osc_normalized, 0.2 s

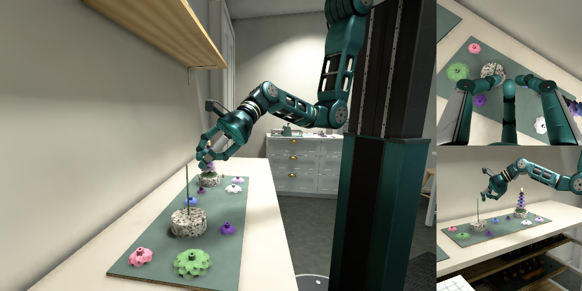R 549 76 1016, 63 -18 -75, -35 -93 -7, 27, tips 0 -25 153, 19 11 153, 16 -9 126. Camera 628 578 1149, -22 -96 -18, -97 22 -1

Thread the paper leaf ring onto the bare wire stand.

[0.064, 0.276, -0.063, -0.029, -0.121, 0.182, 0.61, 0.000, 0.000, 0.000, 0.000, 0.000, 0.000, 0.004, -0.004, -0.009]
